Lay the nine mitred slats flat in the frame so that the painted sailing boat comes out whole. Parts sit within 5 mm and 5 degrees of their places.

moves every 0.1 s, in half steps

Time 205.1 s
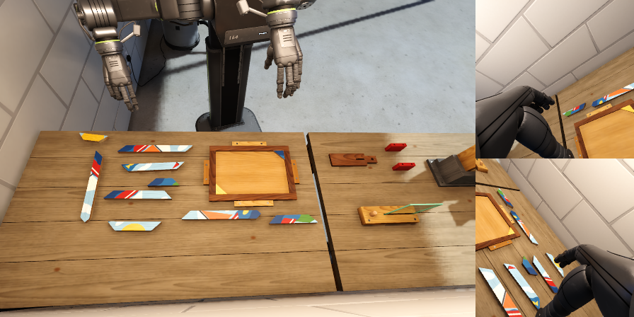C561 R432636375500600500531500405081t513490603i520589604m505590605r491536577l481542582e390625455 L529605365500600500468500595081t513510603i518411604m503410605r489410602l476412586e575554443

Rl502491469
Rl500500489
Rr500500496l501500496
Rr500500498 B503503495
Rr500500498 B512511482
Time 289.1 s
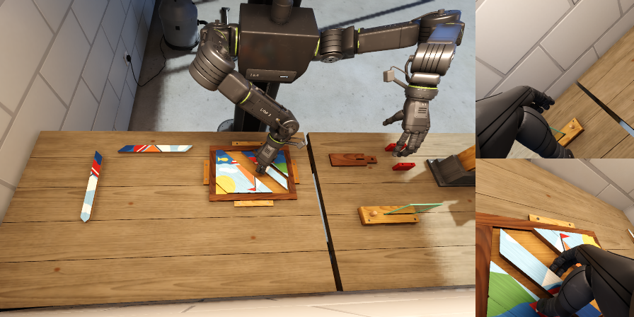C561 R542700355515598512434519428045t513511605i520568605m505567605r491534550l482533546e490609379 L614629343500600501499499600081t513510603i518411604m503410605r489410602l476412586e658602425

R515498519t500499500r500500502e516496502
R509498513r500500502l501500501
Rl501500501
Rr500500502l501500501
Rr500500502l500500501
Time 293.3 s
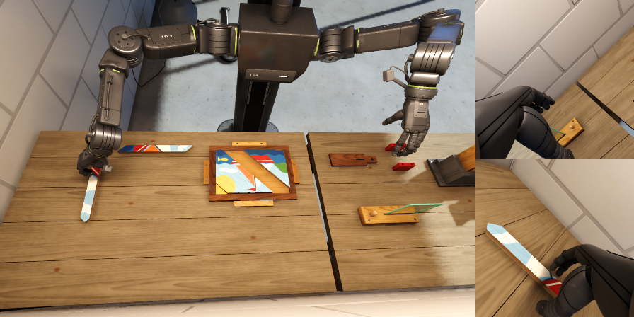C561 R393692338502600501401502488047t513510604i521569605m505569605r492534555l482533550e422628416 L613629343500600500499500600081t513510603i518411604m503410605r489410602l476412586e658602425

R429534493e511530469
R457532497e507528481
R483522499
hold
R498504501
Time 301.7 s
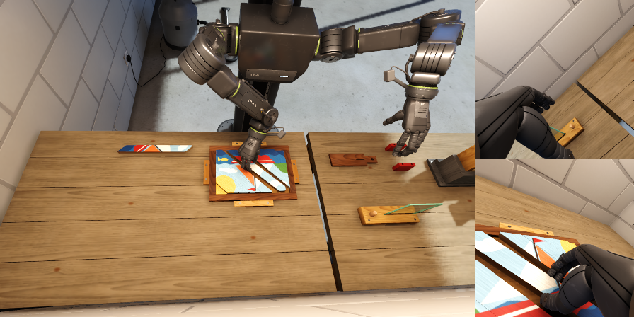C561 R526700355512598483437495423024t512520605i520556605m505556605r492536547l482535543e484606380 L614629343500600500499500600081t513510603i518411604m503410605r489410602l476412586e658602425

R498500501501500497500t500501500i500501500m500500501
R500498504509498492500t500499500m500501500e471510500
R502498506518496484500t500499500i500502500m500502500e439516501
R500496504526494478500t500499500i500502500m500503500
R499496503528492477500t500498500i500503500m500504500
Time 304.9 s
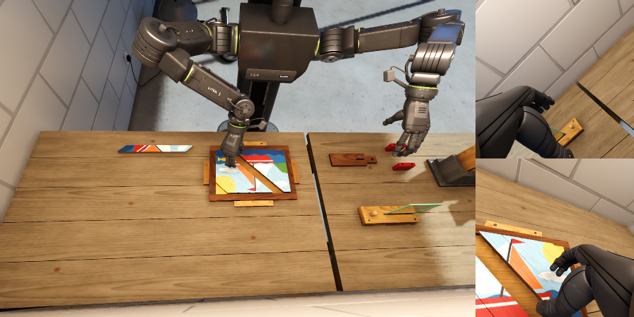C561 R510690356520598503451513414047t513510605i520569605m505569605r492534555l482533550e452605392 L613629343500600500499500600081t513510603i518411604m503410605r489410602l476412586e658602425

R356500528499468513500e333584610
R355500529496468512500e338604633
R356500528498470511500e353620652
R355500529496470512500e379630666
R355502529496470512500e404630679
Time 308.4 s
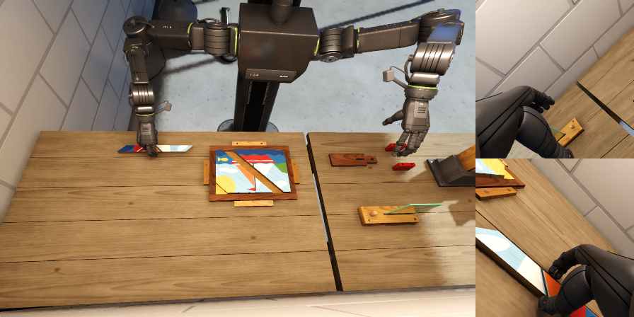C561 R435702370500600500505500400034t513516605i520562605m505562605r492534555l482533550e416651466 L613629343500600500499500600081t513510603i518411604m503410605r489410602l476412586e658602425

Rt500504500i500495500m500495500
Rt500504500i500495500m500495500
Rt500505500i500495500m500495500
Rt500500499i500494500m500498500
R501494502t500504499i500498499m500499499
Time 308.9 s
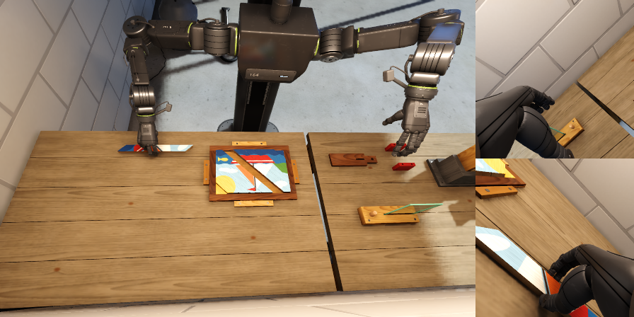C561 R435702370500600500504500400026t513518605i520556606m505557605r492534555l482533550e416651466 L613629343500600500499500600081t513510603i518411604m503410605r489410602l476412586e658602425

R503474501t501511497i500497498m500497498r500500498l500500498
R512452500500504500500t501517496i499495498m500494498
R542436492500510500500i499493498r500500497l501500498
R578436485500520500500m500493498l501500498
R614452477500526500500r500500498
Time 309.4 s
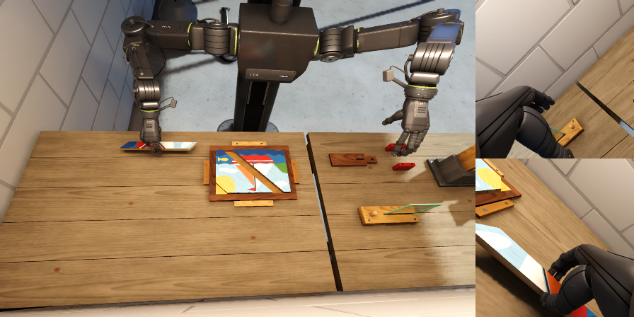C561 R442694369500600500498500400024t513520604i520557605m505557605r492534552l483533547e415649464 L613629343500600500499500600081t513510603i518411604m503410605r489410602l476412586e658602425

R633470474500532500500r499500498l500500498
R644486472499534498500
R648494471499536498500r500500498l500500498
R650496470499536498500e531416304
R651498472499536498500r500501498l500501498e558414291
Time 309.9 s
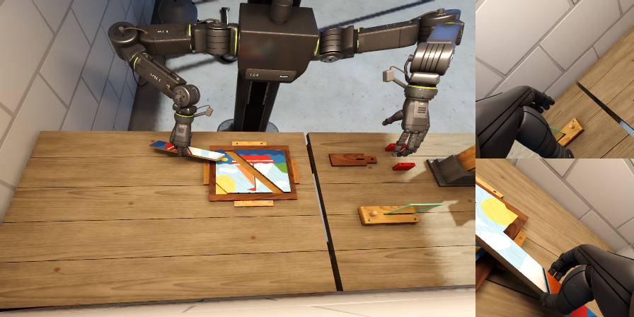C561 R469691363500600501476501403024t513520604i520557605m505557605r492534550l482533545e414638436 L613629343500600500499500600081t513510603i518411604m503410605r489410602l476412586e658602425

R650498470497536499500e592404286
R648498471497536499500e633388293
R648498471497536499500r500501498l500501499e665380310
R646498472499536498500e687386339
R639496475500534500500e689408373
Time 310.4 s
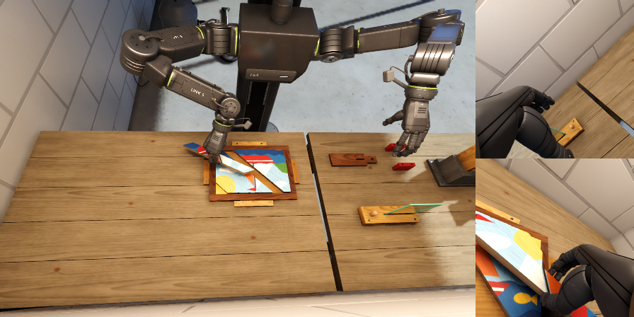C561 R497691357500600500454500411024t513520604i520557605m505557605r492536547l482535543e438617397 L613629343500600500499500600081t513510603i518411604m503410605r489410602l476412586e658602425

R625496476500532500500e678430407
R608498480500526500500e656448435
R595500484499522498500e639458458
R595504484499522498500e645460471
R598508482499524498500e647472477
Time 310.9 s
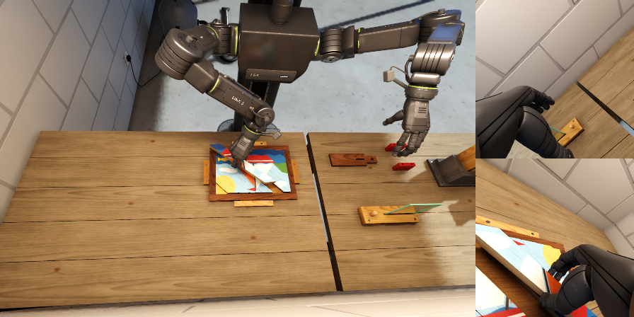C561 R518692352500600500439500421024t513520604i520557605m505557605r492536547l482535543e469606384 L613629343500600500499500600081t513510603i518411604m503410605r489410602l476412586e658602425

R581516486499520498500e618490481
R556522490t502514497
R527520497
R507512500
hold
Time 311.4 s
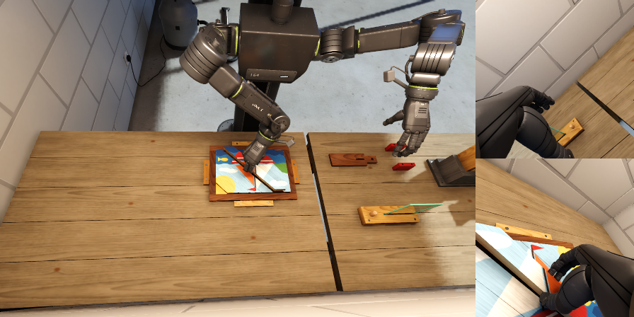C561 R527695350500600500433500426024t513520604i520557605m505557605r492536547l482535543e484605381 L614629343500600500499500600081t513510603i518411604m503410605r489410602l476412586e658602425

hold
hold
hold
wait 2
R494500502
hold
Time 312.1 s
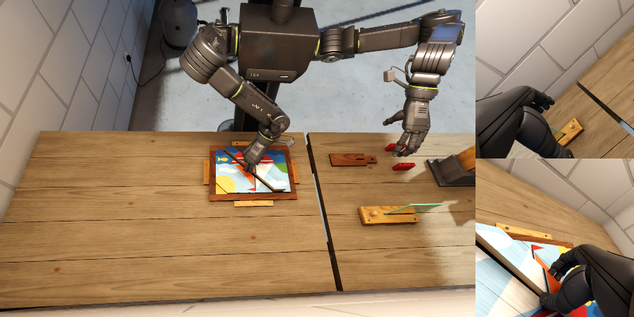C561 R527695350500600500433500426024t513520604i520557605m505557605r492536547l482535543e484605381 L614629343500600500499500600081t513510603i518411604m503410605r489410602l476412586e658602425

hold
hold
hold
R506500491511500495500
R514502481523498488500
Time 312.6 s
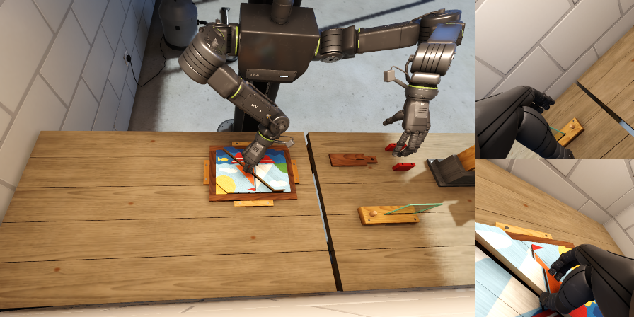C561 R527695350501600502433503426024t513520604i520557605m505557605r492536547l482535543e484605380 L614629343500600500499500600081t513510603i518411604m503410605r489410602l476412586e658602425

R518504476531498482500
R515508476529498479500
R511508481
R507508486511500491500
R502504489502500496500
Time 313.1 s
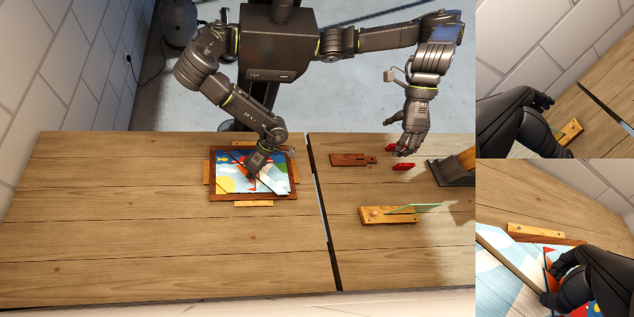C561 R531697346511598517435520427024t513520604i520557605m505557605r492536547l482535543e480610379 L614629343500600500499500600081t513510603i518411604m503410605r489410602l476412586e658602425

R500502493498500501500
R499502498489500509500
R500502504480500517500
R502504511475500521500
R501504516473500520500
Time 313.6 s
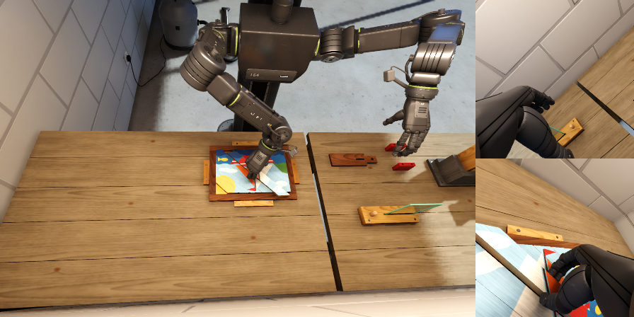C561 R531698346503600509434508426024t513520604i520556605m506556605r492536547l482535543e484610378 L614629343500600500499500600081t513510603i518411604m503410605r489410602l476412586e658602425

R495504518479500511500e534488504
R487502520483500504500
R482502521489500498500
R480500520494500494500
R480500517496500493500
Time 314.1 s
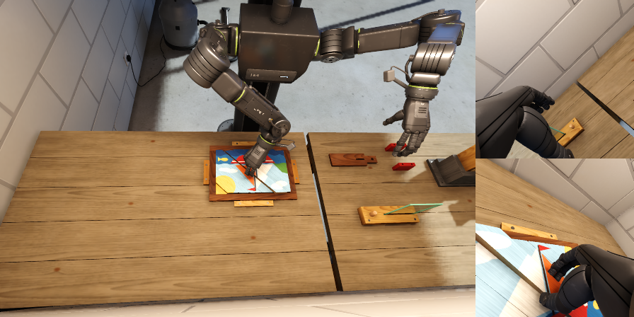C561 R528699349501600499434500425024t513520604i520556605m505556605r492536547l482535543e487608379 L614629343500600501499499600081t513510603i518411604m503410605r489410602l476412586e658602425

R481498515
R483498514
R486498511500500500500
hold
R493500504
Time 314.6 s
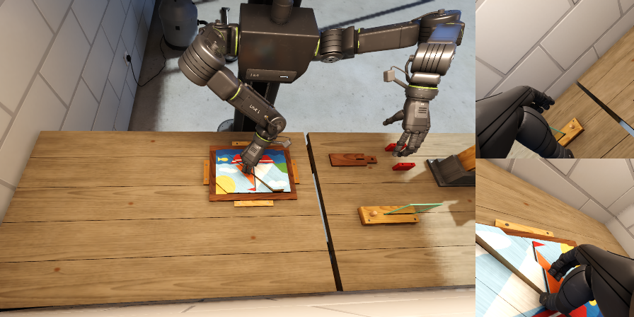C561 R526699351503600498434500425024t513520604i520556605m506557605r492536547l482535543e484607380 L614629343500600501499499600081t513510603i518411604m503410605r489410602l476412586e658602425

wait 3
Rt500507499i500497500m500496499
Rt499500500i499500500m500499500
Rt500499500i500501500m500501500
Rt500499500i500502500m500502500
Rt500498500i500502500m500503500
Rt500498500i500503500m500503500
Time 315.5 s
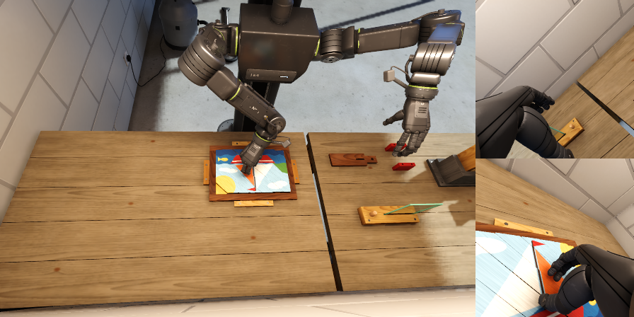C561 R526699351502600498434500425028t514518605i520559605m506559605r492536547l482535543e483607380 L614629343500600500499500600081t513510603i518411604m503410605r489410602l476412586e658602425

Rt500496500i500505500m500506500r500500502l500500502
Rt499497500r500499503l500499503
Ri500503500r500499506l500498505
Rm499502500r500499505
Rm499502500l500500502
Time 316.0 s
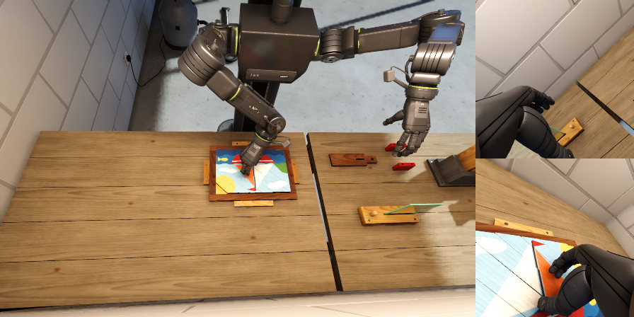C561 R526699351502600498434500425037t513514605i520564605m506564605r492534552l482533548e483607380 L614629343500600500499500600081t513510603i518411604m503410605r489410602l476412586e658602425

Rr500500502l501500501
R499488503m500501500r500500502l501500501
R499466503m500499500
R498436504l500500501
R495408508l500500501e489432538
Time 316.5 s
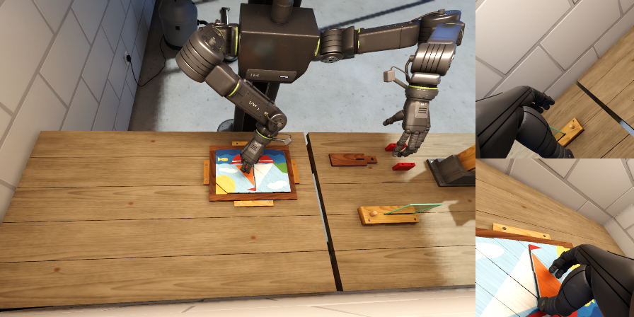C561 R526693351502600498434500425038t513514605i520564605m505565605r492534555l482533549e482604381 L614629343500600501499499600081t513510603i518411604m503410605r489410602l476412586e658602425

R494388516e490412554
R490380528e493398571
R483386547e489398583
R476398566e491398596
R473420572e487418587
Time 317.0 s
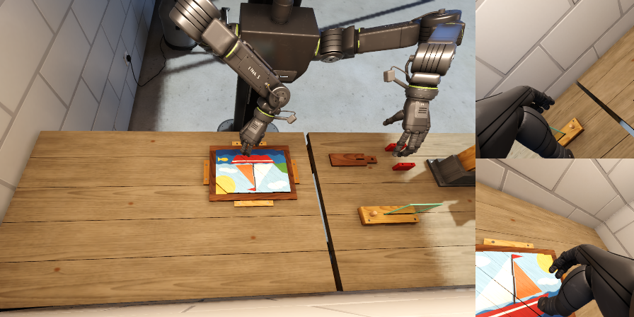C561 R523672358503600498434500425038t513514605i520564605m505564605r492534555l482533550e480586395 L614629343500600501499499600081t513510603i518411604m503410605r489410602l476412586e658602425

R476442563e484444567
R482466545
R489482524
R493492512
hold
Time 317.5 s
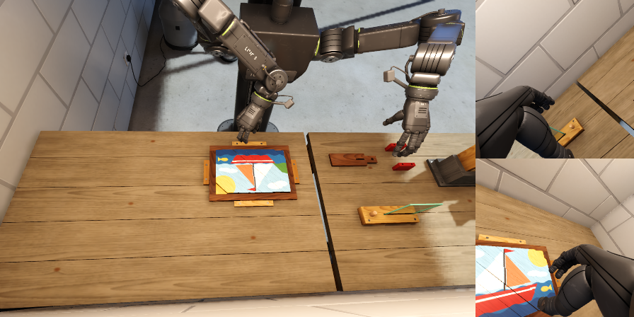C561 R521666365503600498434500425038t513514605i520564605m505564605r492534555l482533550e477578404 L614629343500600501499499600081t513510603i518411604m503410605r489410602l476412586e658602425

hold
hold
hold
hold
hold
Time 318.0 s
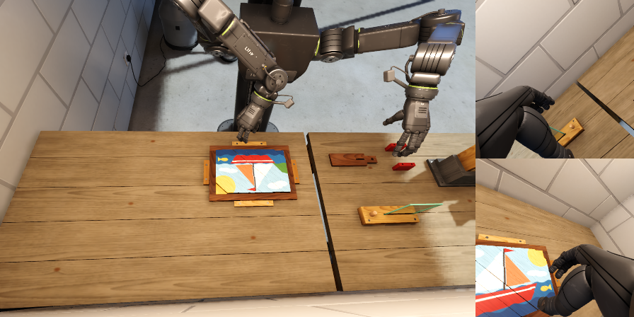C561 R521666365502600498434500425038t513514605i520564605m505564605r492534555l482533550e477578404 L614629343500600500499500600081t513510603i518411604m503410605r489410602l476412586e658602425

hold
hold
hold
hold
hold
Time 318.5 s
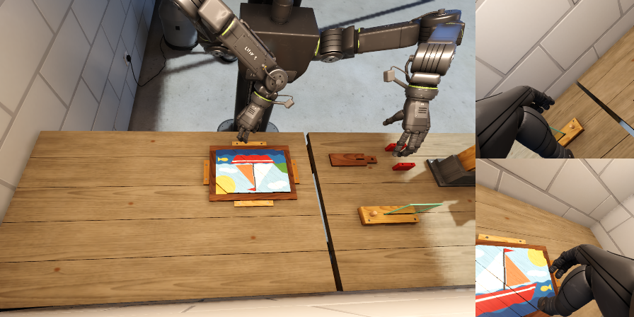C561 R521666365502600498434500425038t513514605i520564605m505564605r492534555l482533550e477578404 L614629343500600500499500600081t513510603i518411604m503410605r489410602l476412586e658602425

done
